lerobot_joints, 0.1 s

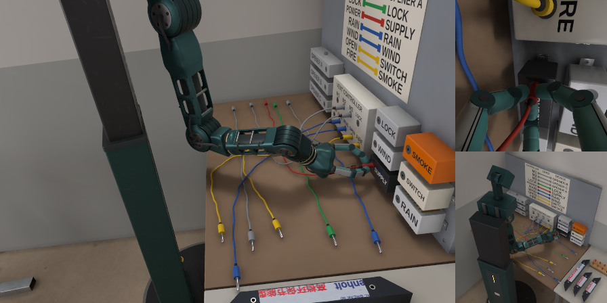R joints 48 -1 105 33 -77 -9, 480 -262 57, 90 -37 -25, 3 -52 85, 10, tips 0 -11 152, 12 7 151, -12 7 152. Torso joints 677. Base. Camera -56 -872 605, 21 83 -52, 94 -31 -11
{"j1.pos": 47.7, "j2.pos": -1.3, "j3.pos": 104.6, "j4.pos": 33.2, "j5.pos": -76.8, "j6.pos": -9.4, "grip.pos": 6, "thumb_x.pos": 0.0, "thumb_y.pos": -11.4, "thumb_z.pos": 152.0, "index_x.pos": 12.4, "index_y.pos": 7.2, "index_z.pos": 151.4, "middle_x.pos": -11.7, "middle_y.pos": 6.8, "middle_z.pos": 152.0, "t1.pos": 676.9, "forward.pos": 0.0, "left.pos": 0.0, "turn_left.pos": 0.0}

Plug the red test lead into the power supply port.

{"j1.pos": 47.6, "j2.pos": -1.0, "j3.pos": 104.3, "j4.pos": 33.1, "j5.pos": -76.7, "j6.pos": -9.3, "grip.pos": 8, "thumb_x.pos": 0.0, "thumb_y.pos": -12.0, "thumb_z.pos": 151.8, "index_x.pos": 13.7, "index_y.pos": 8.3, "index_z.pos": 151.6, "middle_x.pos": -13.1, "middle_y.pos": 8.0, "middle_z.pos": 152.2, "t1.pos": 676.9, "forward.pos": 0.1, "left.pos": 0.0, "turn_left.pos": 0.0}
